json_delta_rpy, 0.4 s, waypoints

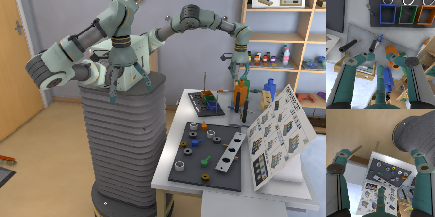R 280 -420 1173, 0 0 -100, 0 100 0, 142, tips 0 -82 147, 71 41 147, -71 41 147. L 570 248 1003, 0 0 -100, -87 50 0, 31, tips 0 24 147, 20 -12 147, -20 -12 147. Base. Camera 726 -1138 1537, -35 81 -47, 92 38 -2

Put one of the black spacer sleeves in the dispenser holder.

{"right": {"position": {"x": -0.3, "y": 0.1, "z": 0.0}, "thumb": {"thumb_x": 0.0, "thumb_y": 0.1, "thumb_z": 0.0}}, "left": {"position": {"x": 19.6, "y": -28.7, "z": -19.1}, "rotation": {"roll": 0.1, "pitch": 0.3, "yaw": -14.9}, "thumb": {"thumb_x": 0.0, "thumb_y": 0.3, "thumb_z": 0.3}, "index": {"index_x": 0.3, "index_y": -0.2, "index_z": 0.1}, "middle": {"middle_x": -0.3, "middle_y": -0.2, "middle_z": 0.1}}, "base": {"forward": 0.1, "left": 0.1, "turn_left": 0.0}}
